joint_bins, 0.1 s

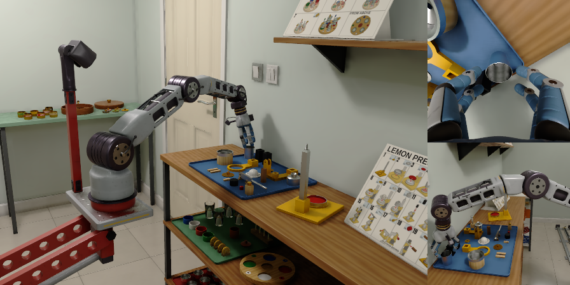R joints -16 60 46 -16 68 -23, 1083 155 905, 20 -21 -96, 72 69 0, 59, tips 19 -37 147, 18 38 146, -18 37 146, -18 -37 146. Torso joints 346. Base. Camera -233 -1365 1449, 57 78 -26, 81 -58 1

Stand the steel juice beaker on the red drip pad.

128 129 131 128 124 129 99 128 128 128 128 128 128 128 128 128 128 128 128 128 128 128 128
